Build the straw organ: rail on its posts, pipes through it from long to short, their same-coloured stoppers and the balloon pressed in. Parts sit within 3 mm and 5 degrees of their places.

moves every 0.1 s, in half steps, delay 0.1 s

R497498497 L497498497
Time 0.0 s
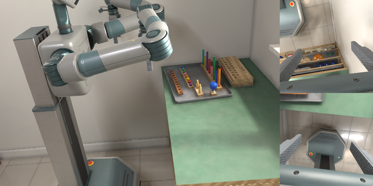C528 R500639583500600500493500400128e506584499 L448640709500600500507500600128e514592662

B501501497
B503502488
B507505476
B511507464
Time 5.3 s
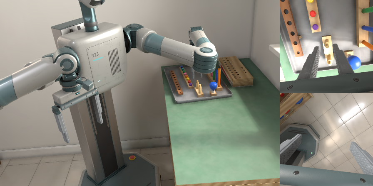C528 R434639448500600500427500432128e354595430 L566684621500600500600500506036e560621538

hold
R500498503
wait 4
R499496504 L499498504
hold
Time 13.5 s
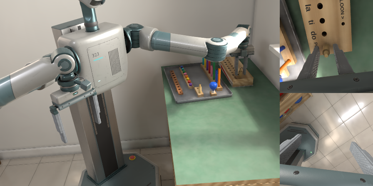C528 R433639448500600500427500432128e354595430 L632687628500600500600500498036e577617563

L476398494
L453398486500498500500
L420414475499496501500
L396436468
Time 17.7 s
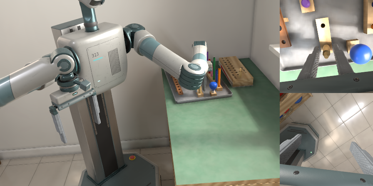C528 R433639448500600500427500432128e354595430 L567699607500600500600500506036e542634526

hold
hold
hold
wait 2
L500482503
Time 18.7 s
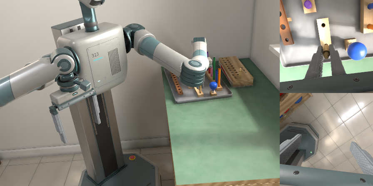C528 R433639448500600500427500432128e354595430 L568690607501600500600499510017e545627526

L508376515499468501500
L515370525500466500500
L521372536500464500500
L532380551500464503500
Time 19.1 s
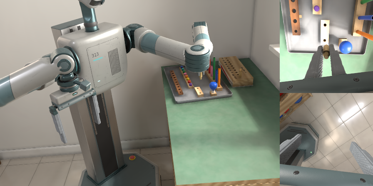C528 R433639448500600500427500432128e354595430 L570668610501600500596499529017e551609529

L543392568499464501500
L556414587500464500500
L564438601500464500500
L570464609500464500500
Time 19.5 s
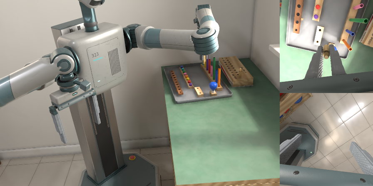C528 R433639448500600500427500432128e354595430 L578652623500600500587500549017e564597542

L575484613500466500500
L575498616501464499500
L576504618501464499500
L576504618501464499500
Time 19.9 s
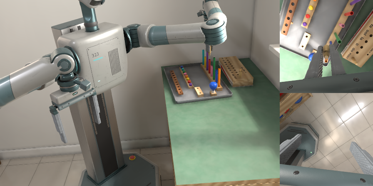C528 R433639448500600500427500432128e354595430 L591650642499600500575501566017e576596561

L576504618500466497500
L578504616501466496500
L576506615501464496500
L576506615503464497500
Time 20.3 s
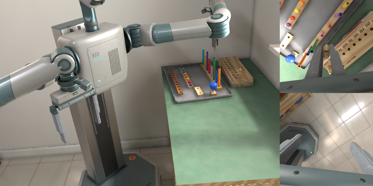C528 R433639448500600500427500432128e354595430 L604651662499600500560501580017e585596582

L576506615500464497500
L578506616500464497500
L576508615501464496500
L575516613501466496500
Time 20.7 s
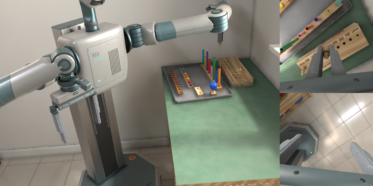C528 R433639448500600500427500432128e354595430 L617652682498600499541501591017e588595604

L570526606501466496500
L564542595501468496500
L557556583501470496500
L548572566501472496500
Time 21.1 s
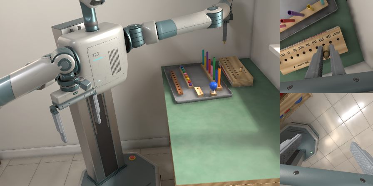C528 R433639449500600500427500432128e354595430 L629659699499600500522501597017e588598626

L536584550500472497500
L524592533500472497500
L515592519501474499500
L506578508501482499500
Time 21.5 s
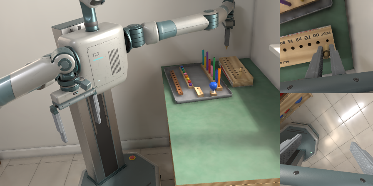C528 R434639449500600500427500432128e354595430 L634674706499600499506501600017e586605637

L503558503
L499532501
hold
hold
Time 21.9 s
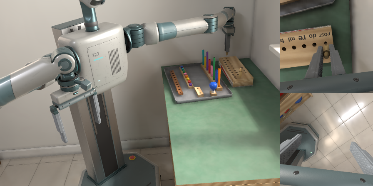C528 R434639449500600500427500432128e354595430 L634682707499600500502500600017e586609638

hold
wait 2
L497496497
L496496496
hold
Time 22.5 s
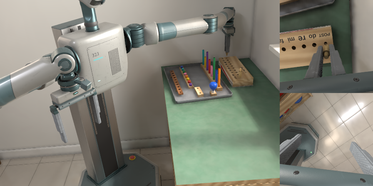C528 R434639449500600500427500432128e354595430 L634682706499600500502500600017e586609637

hold
L496496499
hold
L497496500
hold
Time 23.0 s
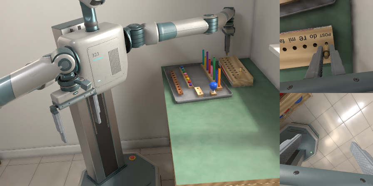C528 R434639449500600500427500432128e354595430 L634682706499600500502500600017e586609637

L497504500
L496516502
L496526502
L496528502
L497526500
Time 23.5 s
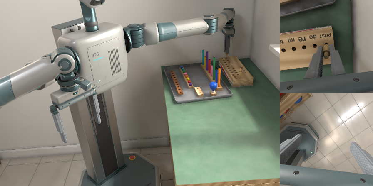C528 R434639449500600500427500432128e354595430 L634685706499600500502500600017e586611637

L497524500
L497524500
L497522500
L497516500
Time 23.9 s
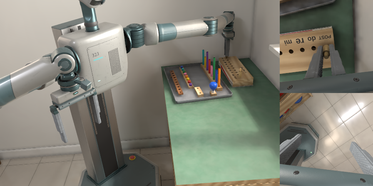C528 R434639449500600500427500432128e354595430 L634690706499600500502500600017e585613638

L499508501501500499500
hold
hold
hold
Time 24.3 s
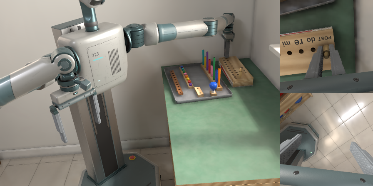C528 R433639448500600500427500432128e354595430 L634691706500600500502500600017e585614637

L500498500500500500519
L500494500
L497478500
L497458500
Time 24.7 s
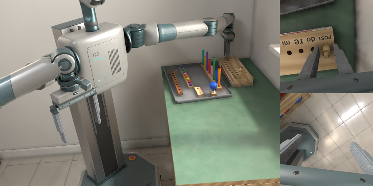C528 R434639449500600500427500432128e354595430 L634691706500600500502500600036e585613637

L496436499
L496424499499502499500
L490418499499514499500
L486418498500526500500e505470488
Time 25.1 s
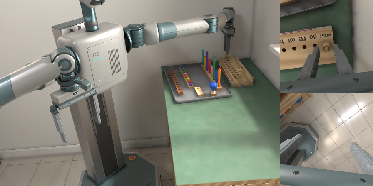C528 R433639448500600500427500432128e354595430 L633679706500600500504500600036e586607636

L474420495500538500500e505470474
L466422493500542500500
L456426492500546500500
L447428492500546500500
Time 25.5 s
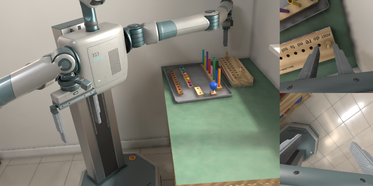C528 R434639449500600500427500432128e354595430 L629666705500600500528500596036e587602631

L446430491500546500500
L445432492500546500500
L446432491500546503500
L444432489500546503500
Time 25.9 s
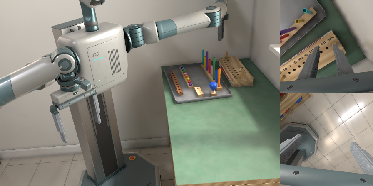C528 R433639449500600500427500432128e354595430 L620655704501600500553499585036e587596626

L444432489500546503500
L444432489500546500500e498456476
L442438489500544500500e495444476
L442450489499544501500e493450475
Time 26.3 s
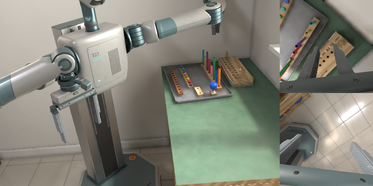C528 R434639449500600500427500432128e354595430 L611643702501600500574499567036e587589622

L446488491499544501500
L456528495500544503500
L472562495500544500500
L483574498501544501500
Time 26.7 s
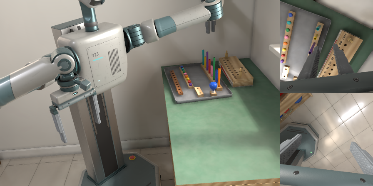C528 R433639448500600500427500432128e354595430 L603645700500600500589500546036e587586618

L490572499500540500500
L493560499500534500500
L494538500500522500500
hold
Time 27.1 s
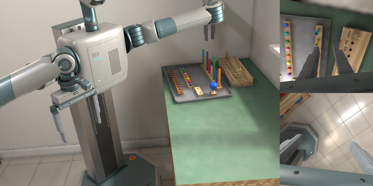C528 R434639449500600500427500432128e354595430 L602657700500600500597500526036e588590617

hold
hold
hold
B501499495
B505495481
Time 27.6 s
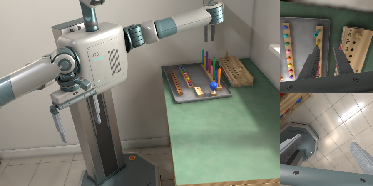C528 R433639448500600500427500432128e353595430 L602657700500600500597500525036e588591616

B509491463
B512487450
B513486446
B512487451
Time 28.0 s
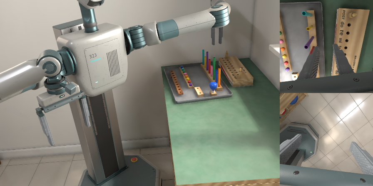C528 R418639443500600500419500441128e333595434 L614657673500600500599500513036e590590588

B509491464
B504496483
hold
hold
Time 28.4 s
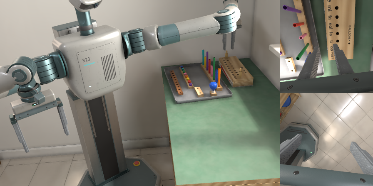C528 R405639439500600500415500448128e324595437 L620657652500600501600500505036e590591574

hold
hold
hold
hold
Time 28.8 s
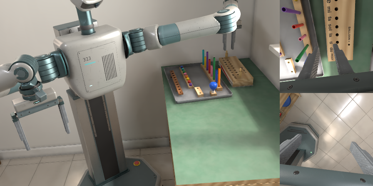C528 R405639440500600500415500448128e324595437 L621657653500600500600500505036e590591574

hold
hold
L480500501500500500506
L459500500
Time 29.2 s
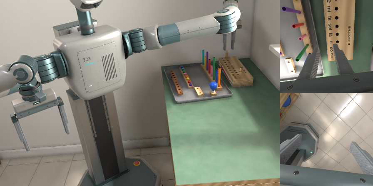C528 R405639440500600500415500448128e324595437 L621657653500600500600500505038e590591574

L426502500
L398504501
L377506500
L367508502
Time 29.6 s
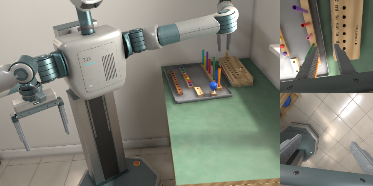C528 R406639440500600500415500448128e324595437 L608658653501600500600499505042e589590570

L363508501
L360508501
L360508501
L361508502
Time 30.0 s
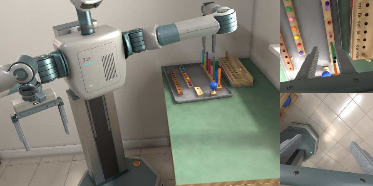C528 R405639440500600500415500448128e324595437 L585660653501600500600499505042e589588569

L361510502
L361516502e507508537
L367528502
L374540503
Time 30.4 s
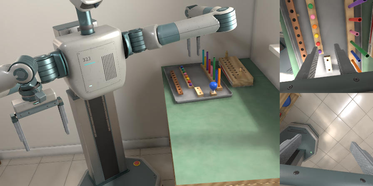C528 R405639440500600500415500448128e324595437 L562662653501600500600499505042e590588575

L390558501
L404574501
L425594501500498503500
L442606501
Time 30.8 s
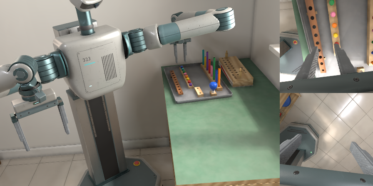C528 R405639440500600500415500448128e324595437 L544673653501600500600499505042e591591587

L462608500
L477600501
L489580500
L496558502500500500500
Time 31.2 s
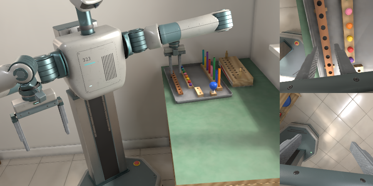C528 R405639440500600500415500448128e324595437 L538691653500600500600500506042e592596596

L496532502
L499514501
hold
hold
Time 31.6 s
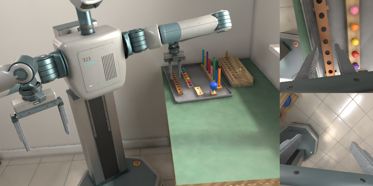C528 R405639440500600500415500448128e324595437 L537697653500600500600500506042e592597598

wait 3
L500500503
hold
hold
L499500501
hold
hold
L499514499
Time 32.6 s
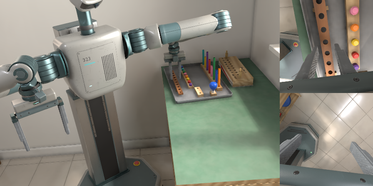C528 R405639440500600500415500448128e324595437 L537697653500600500600500506042e592597598

L499528499
L499540499
L499540499
L499528499
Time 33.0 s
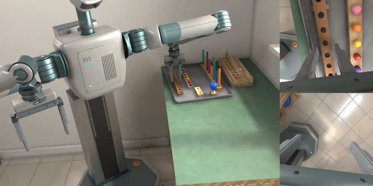C528 R405639440500600500415500448128e324595437 L537703652500600500600500506042e591598600

hold
hold
L499500501500500500460
L499500501500500500460
